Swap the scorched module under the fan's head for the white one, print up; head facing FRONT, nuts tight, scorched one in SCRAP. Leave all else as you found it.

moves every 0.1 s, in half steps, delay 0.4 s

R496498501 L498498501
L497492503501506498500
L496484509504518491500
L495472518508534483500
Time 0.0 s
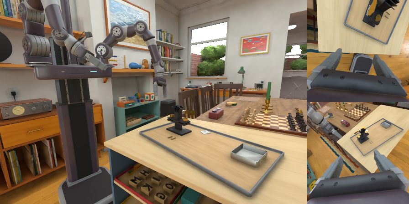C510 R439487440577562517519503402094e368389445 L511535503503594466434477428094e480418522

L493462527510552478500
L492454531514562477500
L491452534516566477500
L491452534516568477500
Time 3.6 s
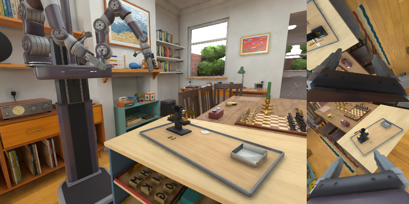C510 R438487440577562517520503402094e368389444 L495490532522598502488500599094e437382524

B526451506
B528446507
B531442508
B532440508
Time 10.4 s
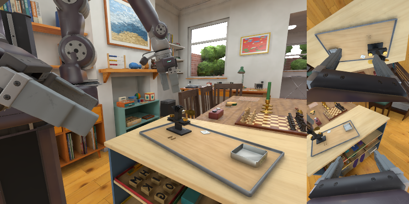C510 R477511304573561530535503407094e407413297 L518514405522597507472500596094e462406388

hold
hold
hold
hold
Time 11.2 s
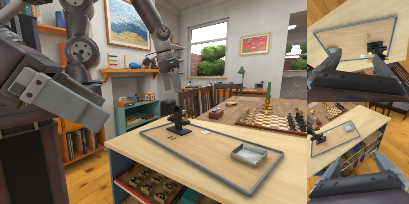C510 R479512306573562530535503407094e408413299 L520515407521598506472500596094e463407390

L521536529515536514460
L532548539518550520500
L536556544519560524500
L539558547520564527500
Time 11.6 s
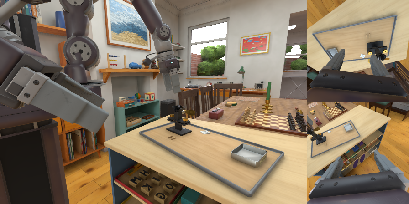C510 R478511306573562530535503407094e408413299 L520516408520598507476498597061e464407390

L539558547519564528500
L539558549517564530500
L537558550514564533500
L537556548511562532500
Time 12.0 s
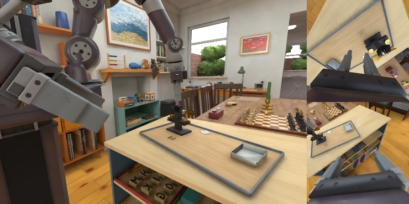C510 R479512306573562530535503407094e408413299 L527526416508599514515485598037e478414394

L536554546510560533500
L536550544507556531500
L526538532505544526500
L514524521503528516500
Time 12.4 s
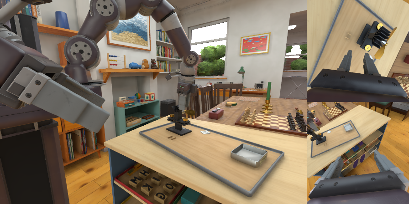C510 R479512306573562530535503407094e408413299 L536539426493597524561485578037e495429399

L505510511502514508500
hold
hold
hold
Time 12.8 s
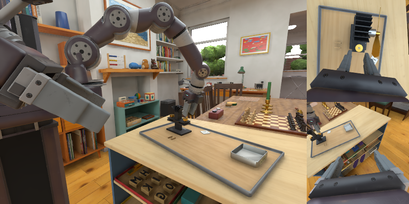C510 R479512306573562530535503407094e408413299 L543549434482593532586499551037e506444402

hold
L493504504
L486510510
L483516513
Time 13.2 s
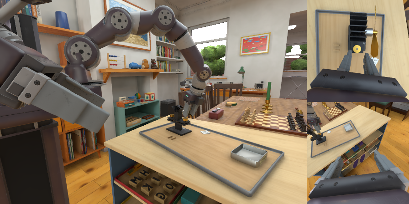C510 R479512306573562530535503407094e408413299 L543550435482593533588500548037e507447402

L484520515499500498500
L487522512
L492522509
L495516504
L496510501
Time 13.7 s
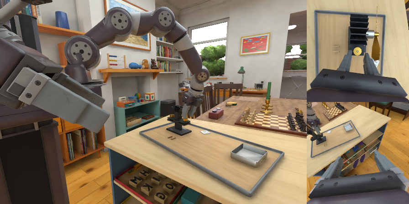C510 R479512306573562530535503407094e408413299 L541552437482593533588500548037e507448404

L498506501
hold
L498502501
hold
